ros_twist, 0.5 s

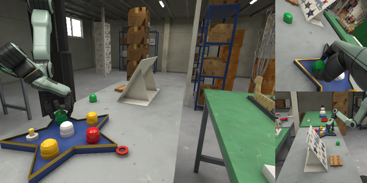R 571 101 60, 1 0 -100, -4 100 0, 24, tips 20 26 149, 20 85 151, 7 53 89, -13 48 79. Base. Camera 1209 192 330, -90 34 -28, 35 94 3

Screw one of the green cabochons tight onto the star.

twist: {linear: {x: 0.000, y: 0.000, z: 0.000}, angular: {x: 0.00, y: 0.00, z: 0.00}}
gripper: {position: 0.007}
thumb: {thumb_x: 0.000, thumb_y: 0.018, thumb_z: -0.004}
index: {index_x: 0.002, index_y: -0.017, index_z: -0.005}
middle: {middle_x: 0.001, middle_y: 0.000, middle_z: -0.011}
ring: {ring_x: 0.000, ring_y: 0.000, ring_z: -0.008}
cmd_vel: {linear: {x: 0.000, y: 0.000}, angular: {z: 0.000}}
